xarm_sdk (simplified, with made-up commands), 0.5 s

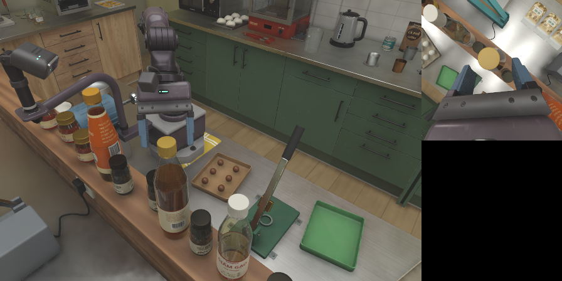R 426 -355 484, 45 -38 -81, -64 -77 0, 72. Camera 782 -612 832, -54 56 -63, 72 69 1
arm.set_servo_cartesian([426.1, -355.2, 484.2, 180.0, -36.0, -39.8])
arm.set_gripper_position(653)

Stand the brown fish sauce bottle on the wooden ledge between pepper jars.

arm.set_servo_cartesian([368.6, -308.3, 511.4, 180.0, -35.8, -39.9])
